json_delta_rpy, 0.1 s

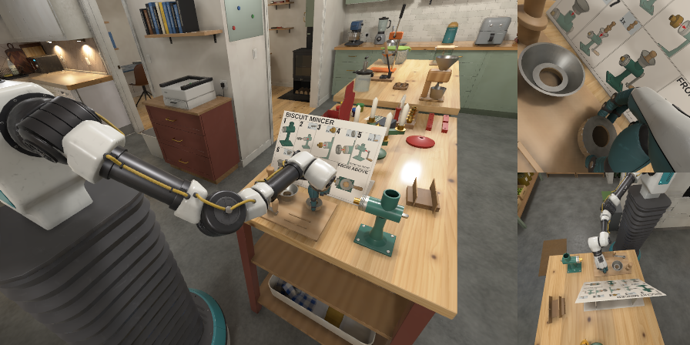R 482 -542 900, 0 0 -100, 97 23 0, 52, tips 15 13 124, 24 80 125, 6 81 125, -10 42 57, -22 41 52. Base. Camera -173 -700 1492, 71 42 -56, 46 -89 -8

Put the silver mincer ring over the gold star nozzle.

{"arm": {"position": {"x": -1.0, "y": -2.1, "z": 13.3}, "rotation": {"roll": -1.9, "pitch": 1.3, "yaw": 1.5}, "grip": 0.39}}
